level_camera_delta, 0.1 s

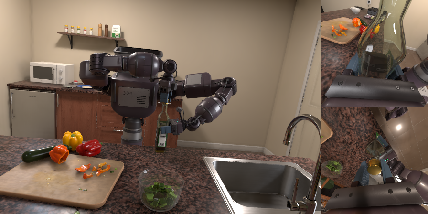R 49 219 1141, 0 100 0, 40 0 92, 32. L 46 376 1145, -97 17 -15, -16 -2 99, 62. Camera 514, 2 22 97, 100 -10 0

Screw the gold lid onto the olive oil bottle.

R500502500500500500468 L500499500500500500490
